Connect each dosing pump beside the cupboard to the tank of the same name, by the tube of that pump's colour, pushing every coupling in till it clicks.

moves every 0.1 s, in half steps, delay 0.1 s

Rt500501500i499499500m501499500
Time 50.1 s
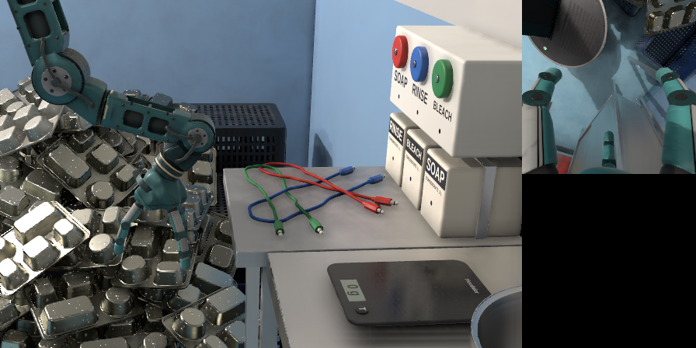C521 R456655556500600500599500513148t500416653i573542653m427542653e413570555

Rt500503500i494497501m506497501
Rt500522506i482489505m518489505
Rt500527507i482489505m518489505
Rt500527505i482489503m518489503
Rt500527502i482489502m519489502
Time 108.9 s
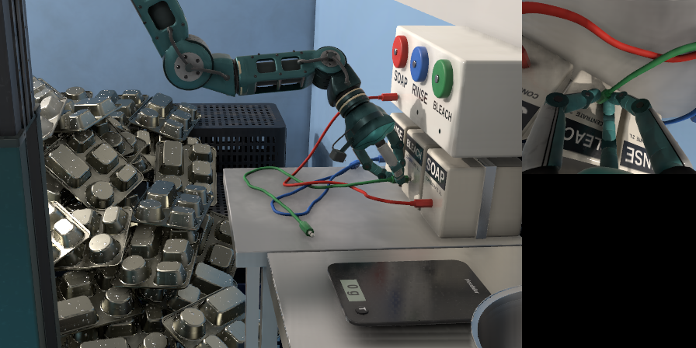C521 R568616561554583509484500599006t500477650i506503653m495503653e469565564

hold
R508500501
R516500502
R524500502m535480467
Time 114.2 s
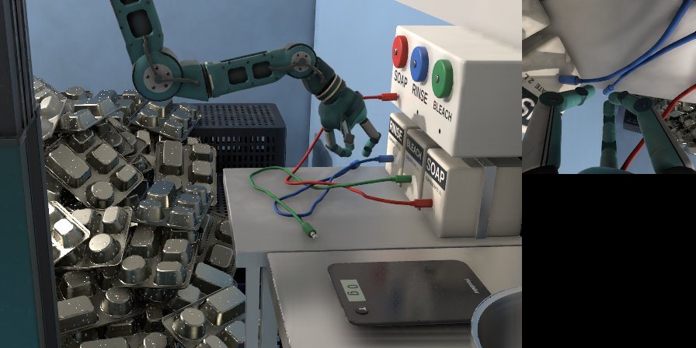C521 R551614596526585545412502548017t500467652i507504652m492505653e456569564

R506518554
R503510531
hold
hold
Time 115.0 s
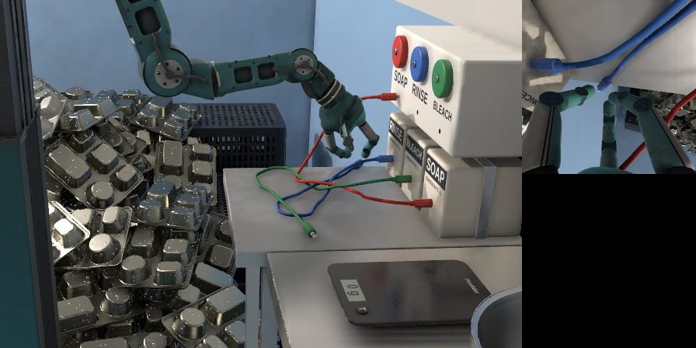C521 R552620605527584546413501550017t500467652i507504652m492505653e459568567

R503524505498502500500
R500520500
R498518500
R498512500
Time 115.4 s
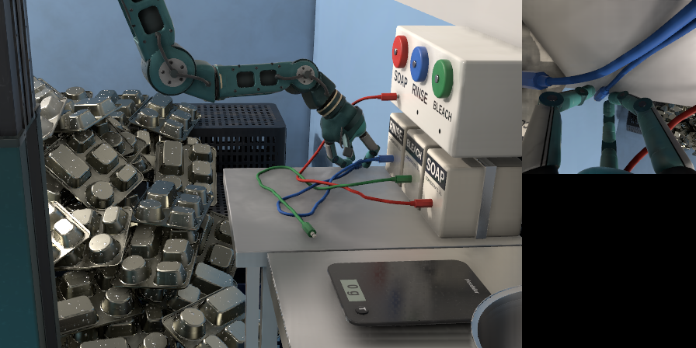C521 R553625605528584546414501550016t500467652i506504652m492505653e459568567

Ri501501500
Ri503502501
Ri505503502
Ri506504504
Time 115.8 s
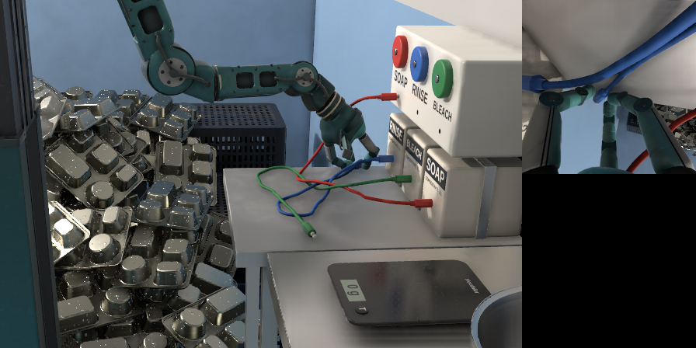C521 R553625605528584546414501550016t500467652i506503651m492505653e459568567

Ri507504505
hold
Ri508505505
Ri509505505
Ri510506504
Ri511506504
Ri511506503
hold
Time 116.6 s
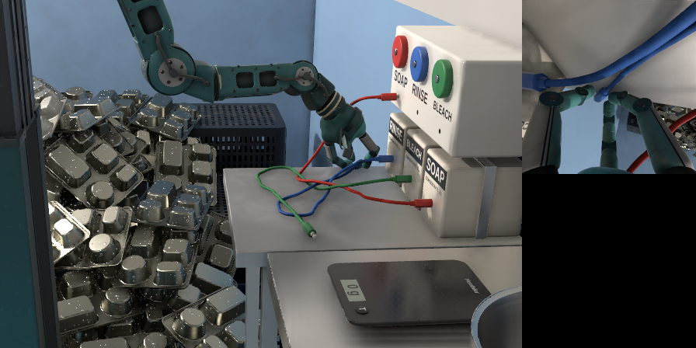C521 R553625605528584546414502551017t500467652i507504652m492505653e459568567

Ri511506503
hold
Ri510506505
Ri507504504
Ri504502504
Rt500501500i500500501m502499499
Rt500505500i497498501m506497499
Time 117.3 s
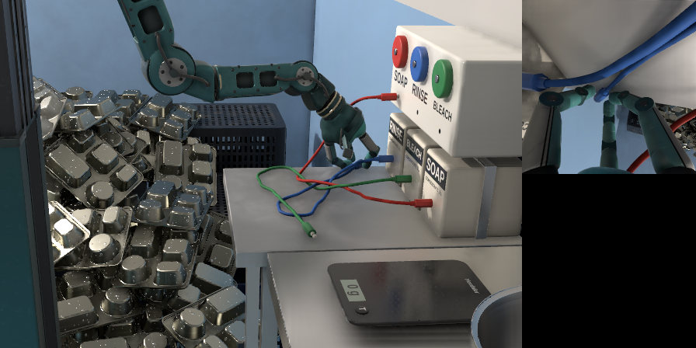C521 R553625605528584546414502550016t500467652i507504652m492504653e459568567

Ri497498500
R500506500t500505500i497498501m506496499
Rt500505500i496498500m507496498
Rt500505500i495497500
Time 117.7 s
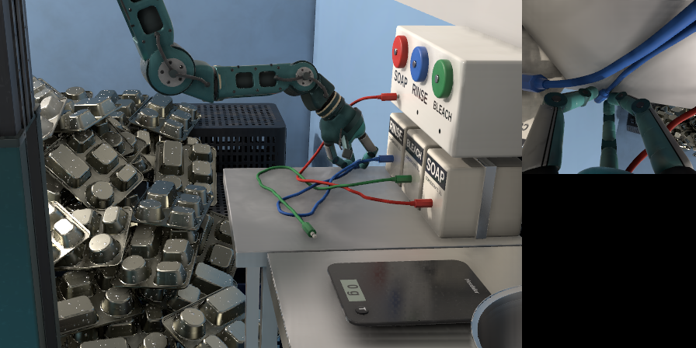C521 R553625605528584546414502550011t500473653i505503653m493504655e459568567

Rt500509497i489494493m516491490
Rt500520491i476486481m530483478
Rt500529484i465480467m540477463
Rt500529484i465480466m539477462
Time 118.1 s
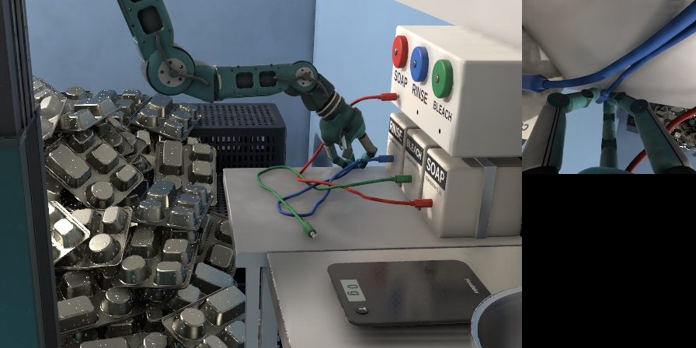C521 R553625605528584546414502551006t500477652i504503653m495503655e459568567

Rt500527485
hold
hold
hold
hold
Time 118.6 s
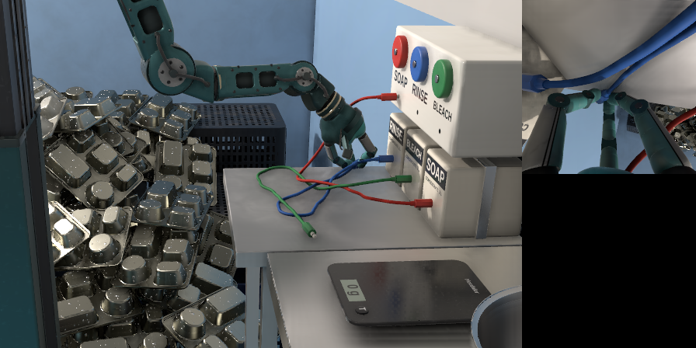C521 R553625605528584546414502550006t500478651i504503653m495503655e459568567

hold
hold
hold
hold
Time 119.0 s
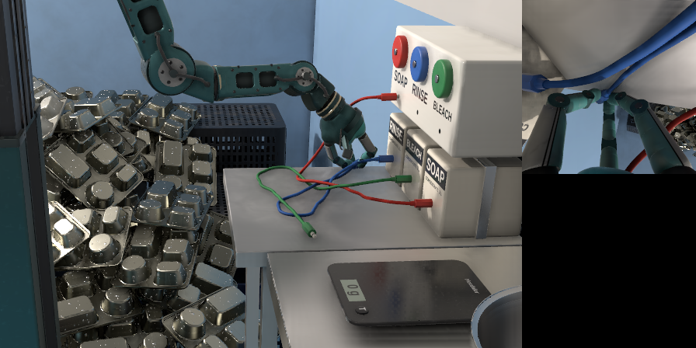C521 R553625605528584546414502550006t500478651i504503653m495503655e459568567

hold
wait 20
R500490500
R498470500
R491450495t500524488i467481470m536479467
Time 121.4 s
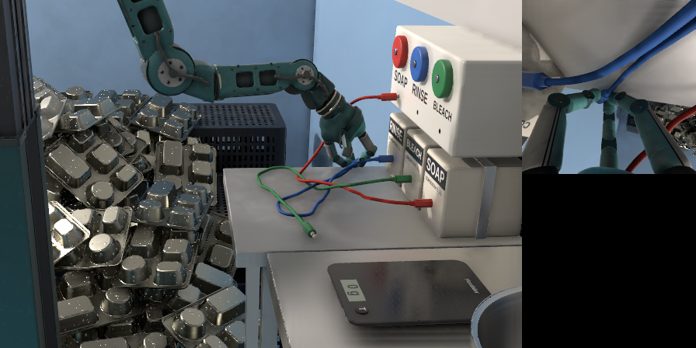C521 R553622605528585545414502551006t500478651i505503653m495503655e459568567

R482440487t500519491i473484478m530483475
R479440466t500520490i471483476m532482473
R480448442t500523488i468482472m535480469
R490464420t500526487i465480468m537478465
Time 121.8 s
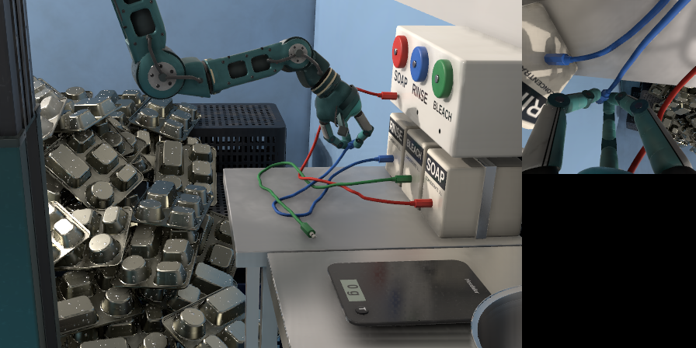C521 R548610598528585545414502551006t500478651i505503653m495503655e454570564

R500480405t500527486i464479466m538478463
R504484406498506502500
R502480417498512500500
R502474444496522497500
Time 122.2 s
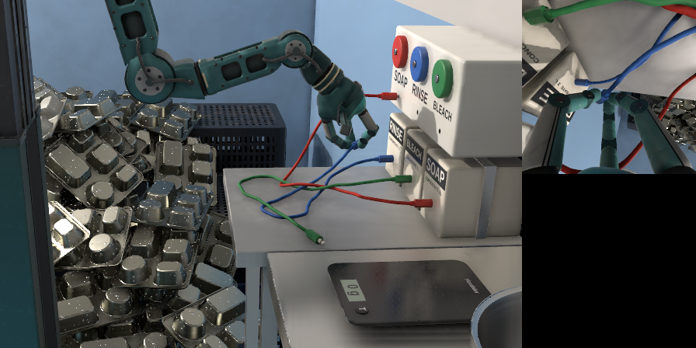C521 R549605578530585543416502554006t500478651i505503653m495503655e452571560

R503470468496530497500t500521489i469482474m533481471
R503470478494534497500
R505472479495536495500t500524488i467481470m536479467
R507472481495536495500t500527486i464479466m538478463
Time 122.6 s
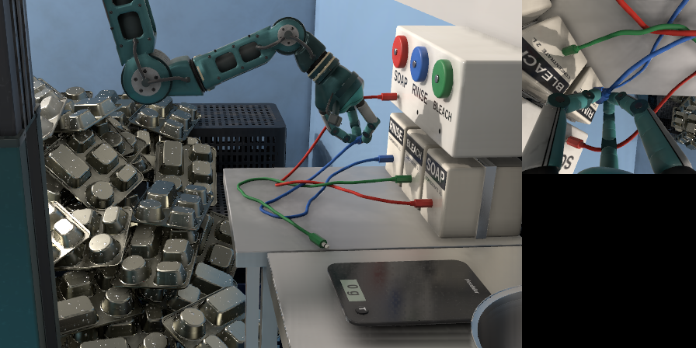C521 R550599572542585532432507573006t500478651i505503653m495503655e451571560

R507472481494534497500
R509472481494534497500
R509472481495534495500
R507472481495534495500
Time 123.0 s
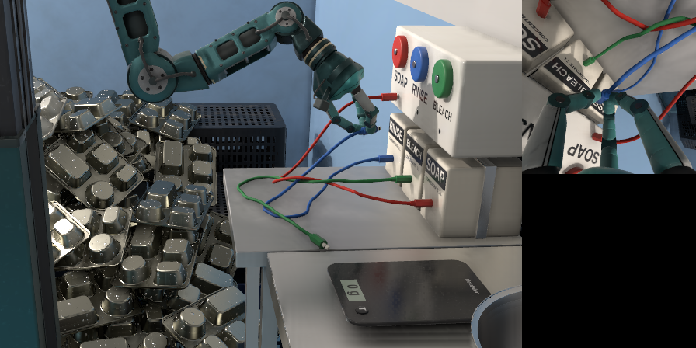C521 R552593567552584516454511588006t500478651i505503653m495503655e454570562

R507472481495534495500
R507472481495536495500
R509476481494534497500
R519478485496528497500
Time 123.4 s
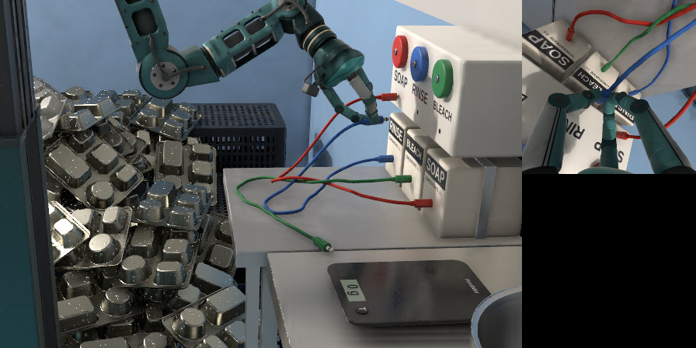C521 R554587562557582499479516596006t500478651i505503653m495503655e459569565

R526482490498522498500
R519490495498512500500t500521490i469482474m533481472
R506498499498504502500t500518491i472484477m530483475
hold
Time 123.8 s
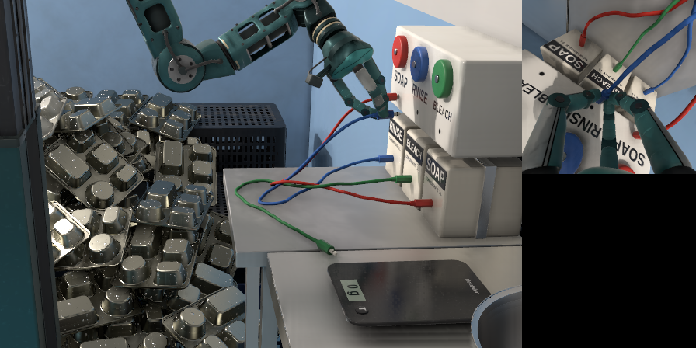C521 R558584561557582491490518598006t500478651i505503654m495503655e464566567

hold
hold
hold
hold
hold
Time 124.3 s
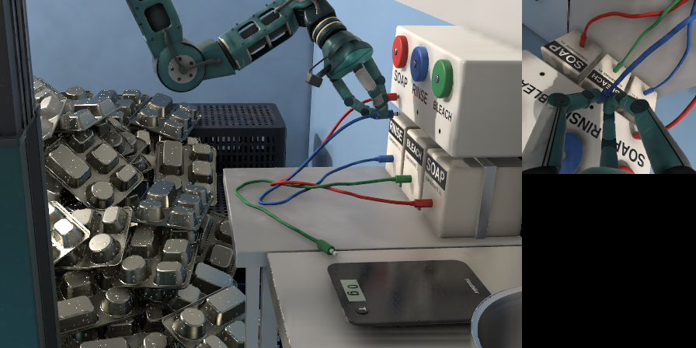C521 R557584561557582491490518598006t500478651i505503654m495503655e464566567

R514498502
R526498502500502502500
R532496503
R532496503500502502500
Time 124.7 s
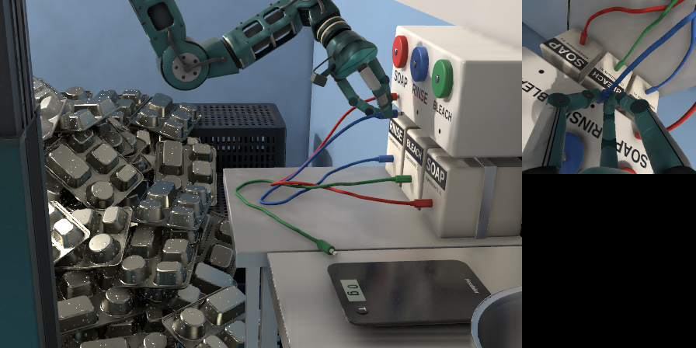C521 R561584561556582491490518598006t500478651i505503654m495503655e469564568

R526498504
R518500503
hold
R502498500
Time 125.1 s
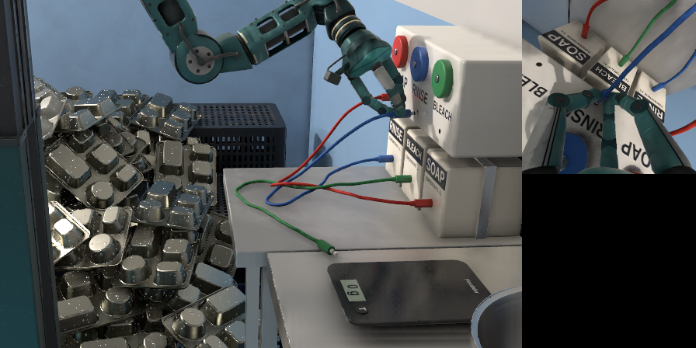C521 R566584562555583490491518598006t500478651i505503654m495503655e473562569

hold
R500500500
hold
hold
hold
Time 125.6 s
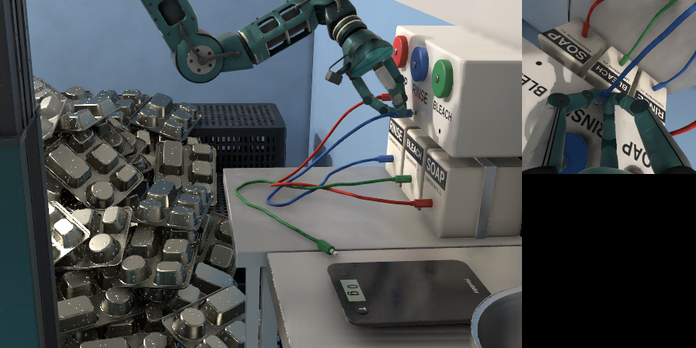C521 R566584562555583490491518598006t500478651i505503654m495503655e473562569

hold
R502500500
R504500501
R508500499
R512500500
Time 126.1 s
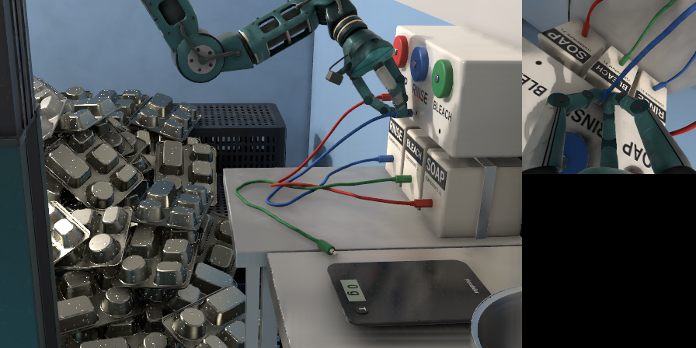C521 R567584562555583490491518598006t500478651i505503654m495503655e473562569

R518500501t500520490i470483475m532482473
R522500501t500523488i468481471m535480469
Rt500525487i465480468m537479465
R516500502t500526486i464479466m538478463
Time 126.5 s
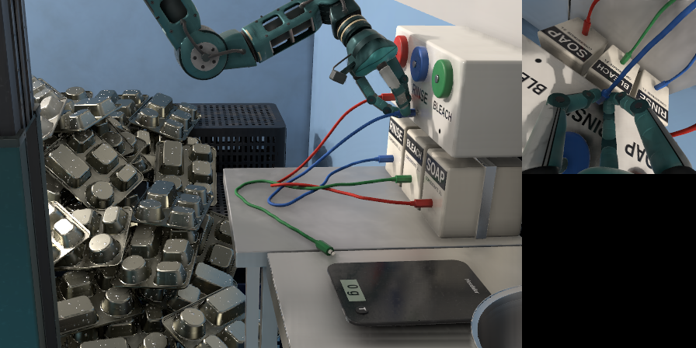C521 R568583562555583490491518598006t500478651i505503654m495503655e475561569

hold
hold
hold
hold
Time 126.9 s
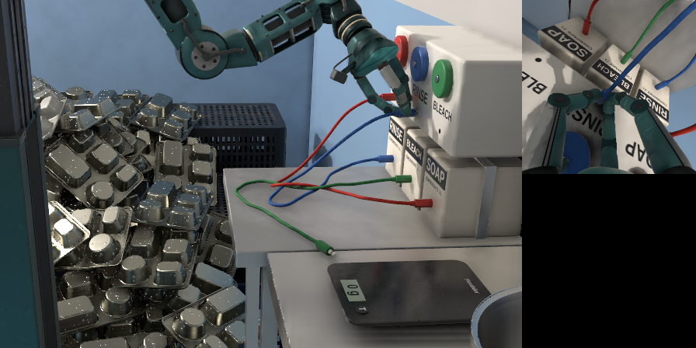C521 R568583562555583490491518598006t500478651i505503654m495503655e475561570

hold
hold
R522500501
R532500503501498494500
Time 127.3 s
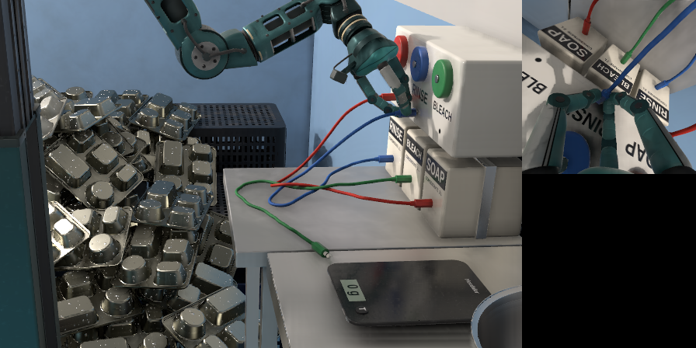C521 R569583562555583490491518598006t500478651i505503654m495503655e476561570

R536500503
R536502503
R540502504
R542502504
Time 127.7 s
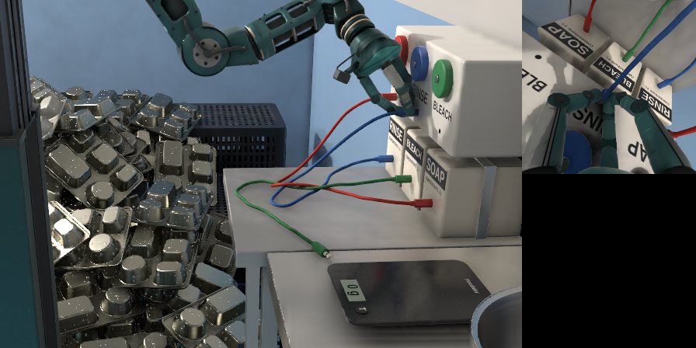C521 R570583562555583490492518598005t500478651i505503654m496502654e478560570

R542502504
Rt500524488i464479467m536479465
Rt500520491i468482473m532482472
Rt500516493i472484478m527484477
R534506501t500512496i477487484m523487483
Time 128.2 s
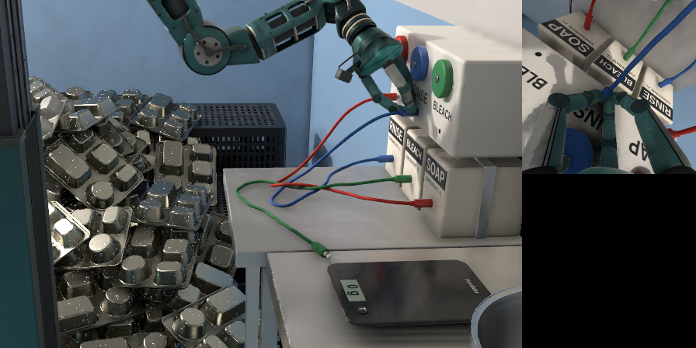C521 R571583562556582490491518598005t500479650i506504654m496502654e478559570

R524506502t500507498i482490489m517490488
R514506500503500496500t500505499i485492491m513492491
R504506499t500504499i487492492m512493492
R500506498
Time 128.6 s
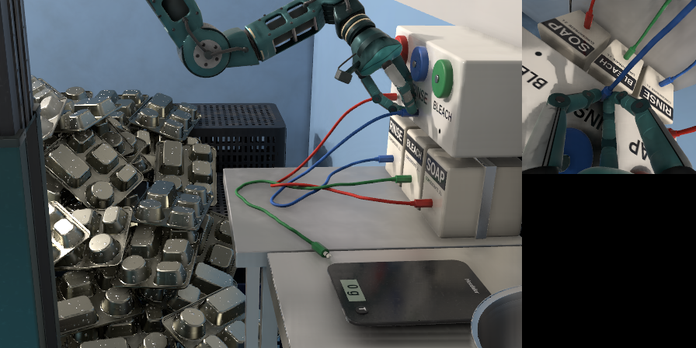C521 R571583562557581490491518598006t500478651i507504655m496502654e476561570

R498506498t500504499
Ri486492492m514492492
Rt500504499i487493493m512493493
Ri488493493
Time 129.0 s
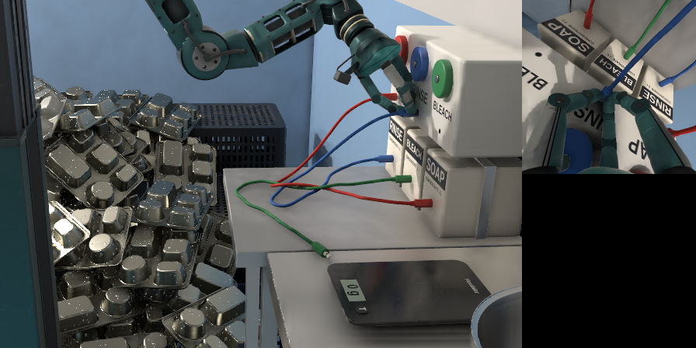C521 R570583562558581491491518598007t500478652i507504655m495503655e475561569

Rt500489500i500500498m495503500
Rt500486499
Rt500487498i500500498m495503500
Rt500495500m493504500
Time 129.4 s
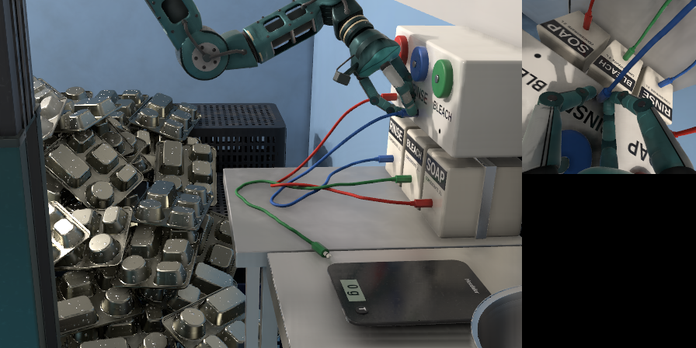C521 R570583562557581491491517598018t500465651i508505653m493504654e475561569

Rt500502501m492504500
Ri498499499m492504500
Rt500504500i497499498m493504500
Rt500502500i497498498m493504502
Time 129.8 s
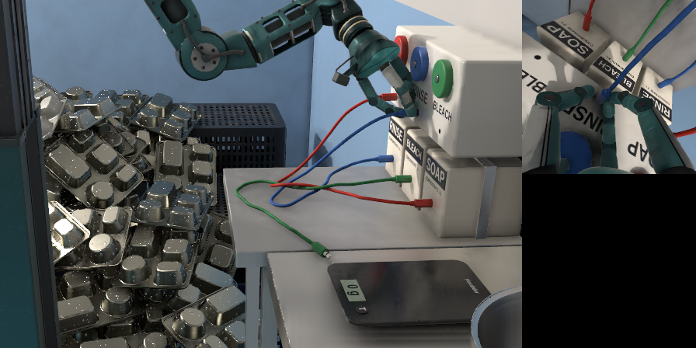C521 R570583562557581491491517598017t500467651i508504653m493504650e475561569

Ri497498498m493504505
Rm498501503
Rm501499502
R506500501m502499502
Ri498499499
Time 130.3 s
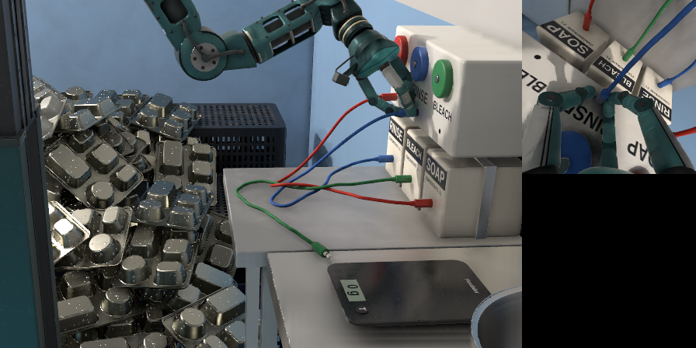C521 R570583562558581491491517598015t500468651i507504652m493504652e475561569

R502498500i499500500
R490484502m499500500
R476468511m499501498
R467466533i499500500
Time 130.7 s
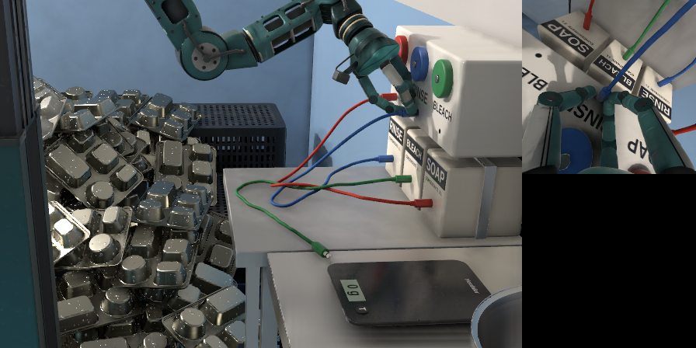C521 R568581562557581491491517598016t500468651i508504653m493504654e474562570

R463472559498498500500t500499501m500500499
R464482579
R470494593500498500500
R486502595502498502500
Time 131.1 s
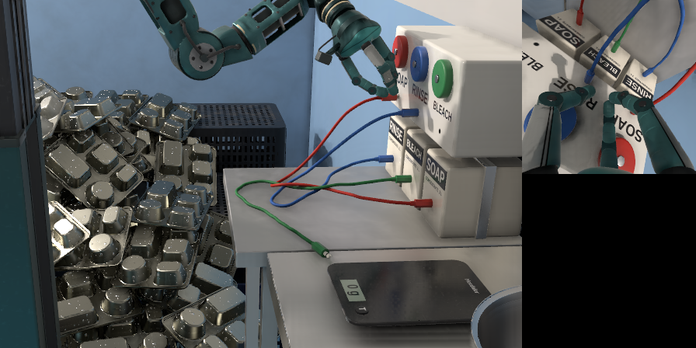C521 R560575576558581491490518598017t500467652i508504653m492505653e471562577

R501508587501500504500
R517522561499502506500
R528538530
R527538508502500502500
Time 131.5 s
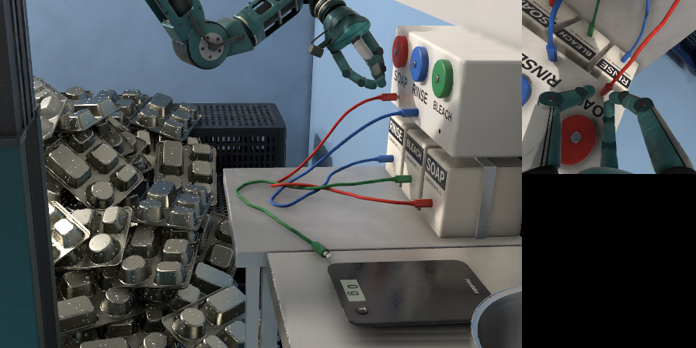C521 R562579592556582490490519598017t500467652i508504653m492505653e475558584

R522530499
R512516498
R502504498
hold
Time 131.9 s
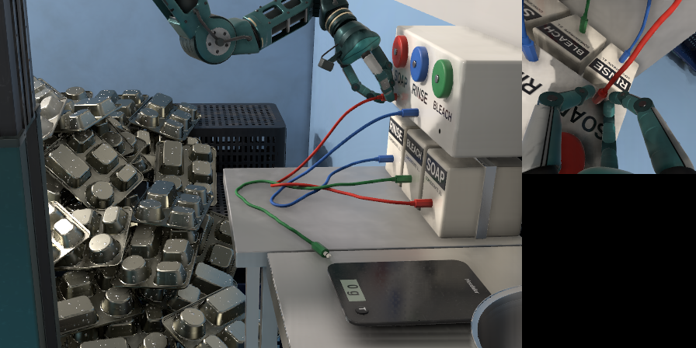C521 R566585593555583491490518598017t500467652i508504653m492505653e477557584

hold
R499500496
R495500493
R497498493
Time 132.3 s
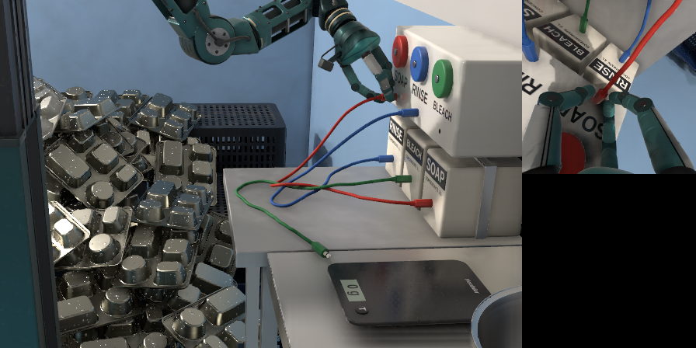C521 R565584592555583491490517598017t500467652i508504653m492505653e476557583

hold
R500500500
hold
Rt500503500i497498499m503498499
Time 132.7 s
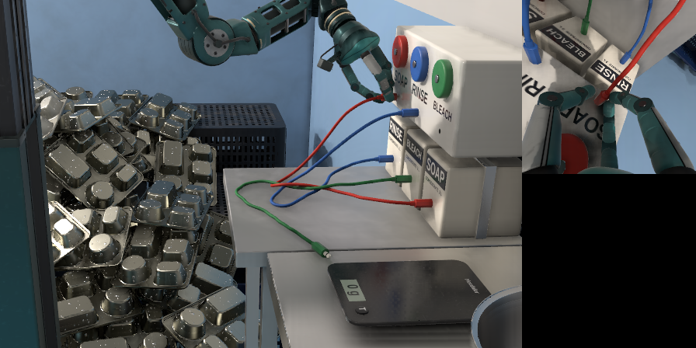C521 R565584592555583491490517598017t500467652i508504653m492505653e476557583

Rt500505500i496498499m504498499
R500500498t500505500m504498500
Rt500505500
R500500498t500505500i497498499
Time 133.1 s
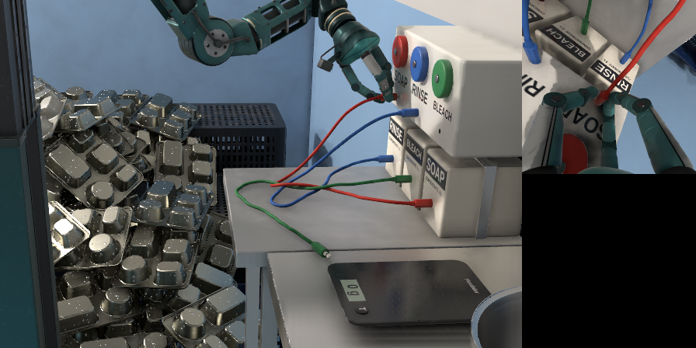C521 R565584592555583491490517598012t500473653i507504654m493504654e476557583

Rt500501500i498499499
Rt500510496i485491490m516491489
Rt500520490i473484478m528484477
Rt500528485i465480467m535480466
Rt500526486m534480467
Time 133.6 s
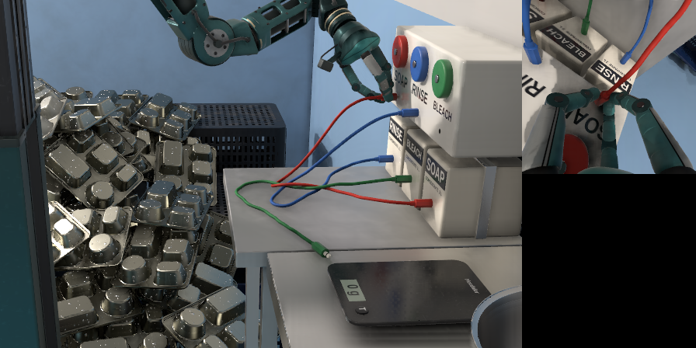C521 R565584591555583491490518598008t500476651i505503653m495503653e476557583

hold
hold
hold
R506500501500498500500
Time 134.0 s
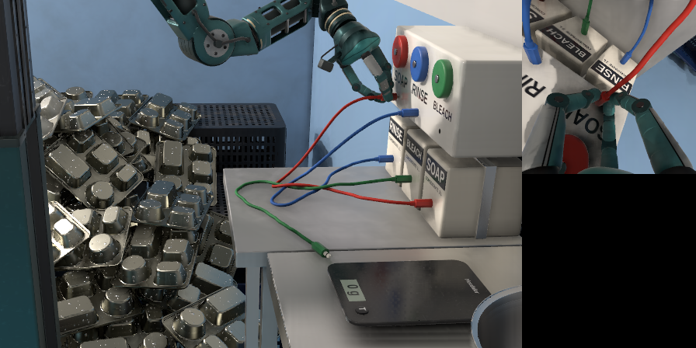C521 R565584591555583491490517598007t500477651i505503652m495503653e476557583

R514500500500496498500
R522500501
R530500502
R536500505
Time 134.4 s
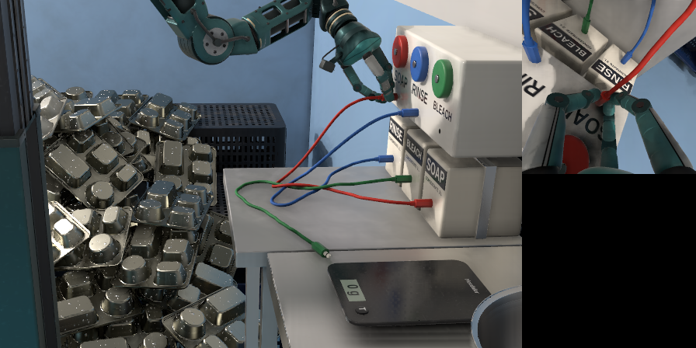C521 R566584591555583491489518598007t500477651i505503652m495503652e477556583

R538500506
R538500506m534481469
R540500504
R542502504
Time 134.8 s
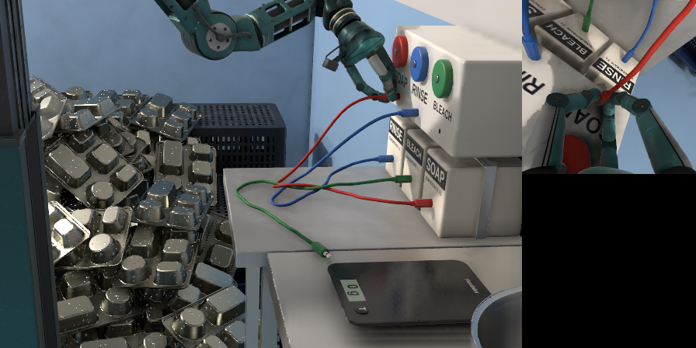C521 R567584592555583491489518598006t500477651i506503652m496502652e479555584

hold
R540502504
hold
R538502504
R526502502
R514502502
